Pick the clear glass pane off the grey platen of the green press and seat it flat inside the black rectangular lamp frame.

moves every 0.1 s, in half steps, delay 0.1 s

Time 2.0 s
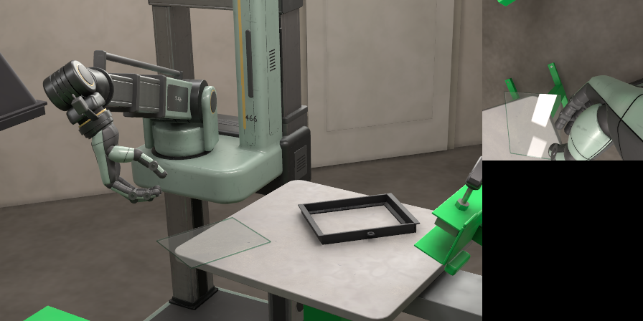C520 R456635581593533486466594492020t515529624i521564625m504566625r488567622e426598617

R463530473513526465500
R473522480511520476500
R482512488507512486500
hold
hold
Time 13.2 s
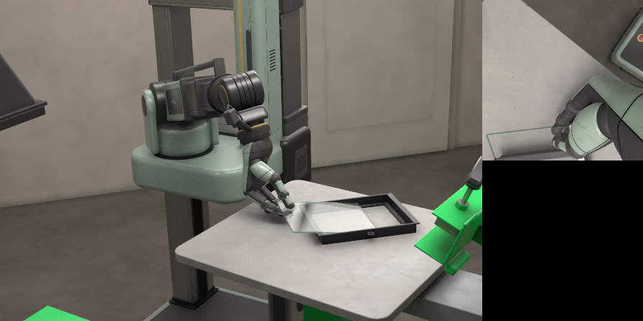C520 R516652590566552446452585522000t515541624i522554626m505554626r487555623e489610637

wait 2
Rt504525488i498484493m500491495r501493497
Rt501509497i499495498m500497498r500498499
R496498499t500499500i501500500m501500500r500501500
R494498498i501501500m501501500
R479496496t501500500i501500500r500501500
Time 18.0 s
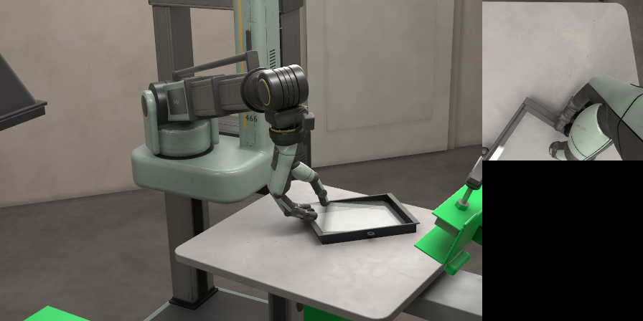C520 R529649581565575512427567487015t515532624i521562626m504562625r487562622e507599605

R493492500
R485482497
R474468495
R472458496
R478464497
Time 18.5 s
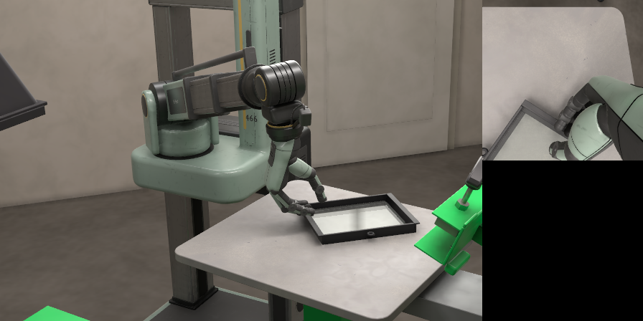C520 R527646581565575512427567487016t515532624i521562626m504562625r487562622e505598604

R487480498
hold
hold
hold
R497486501500500493500t500499500i500502500m500501500r500502500
R496472499503500485500t500495500i500505500m500505500r500505500
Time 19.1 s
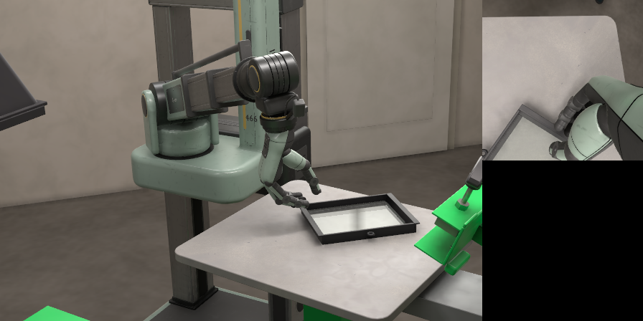C520 R525642580565575513427567487016t515532624i521562626m504562625r487562622e503594604

R496454499504500476500t500492500i500508500m500508500r500508500
R494442498507500471500t500489500i500510500m500510500r500510500
R496438499506500468500t500489500i500511500m500511500r500511500
R494436498507500467500t500489500i500511500m500511500r500511500
R494436501506498466500
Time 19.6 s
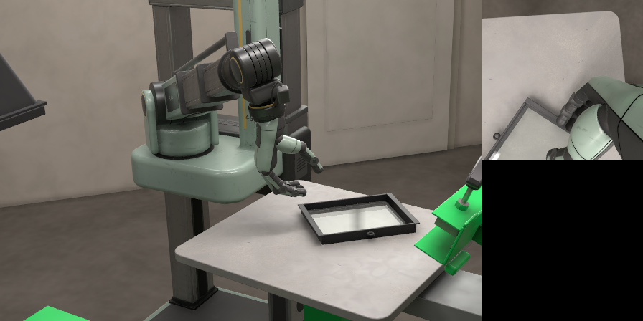C520 R525633580576563514438578489038t515521624i521573626m504573625r487574622e496588602

R493436500506498466500
R494446501505500470500
R496456499505500477500
R497472501
R496486499502500494500
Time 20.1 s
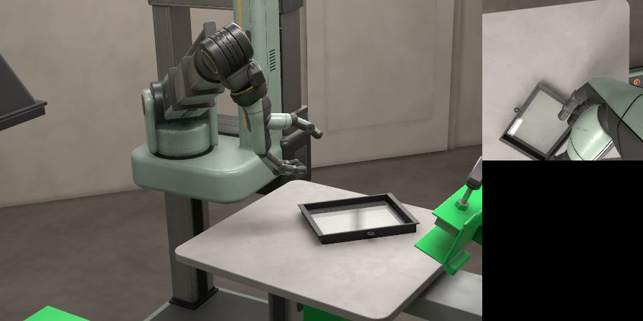C520 R525620580588543517457590492052t515513624i521580626m504581625r487581622e486583600

hold
hold
hold
hold
hold
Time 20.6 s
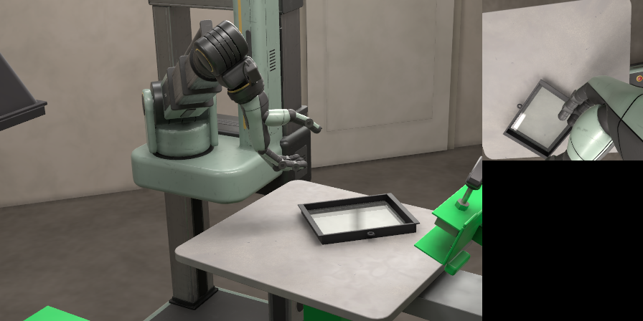C520 R525619580590541517460591493052t515513624i521580626m504581625r487581622e485582600

hold
hold
hold
hold
hold
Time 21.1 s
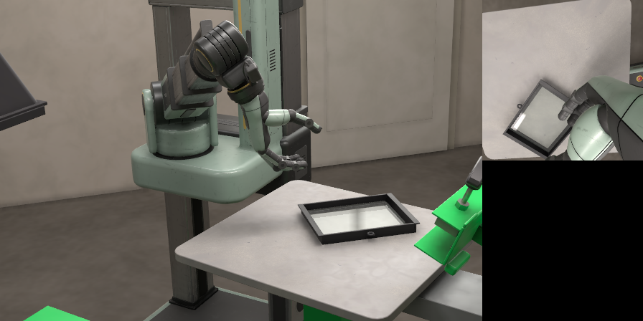C520 R525619580590541517460591493052t515513624i521580626m504581625r487581622e485582600

done
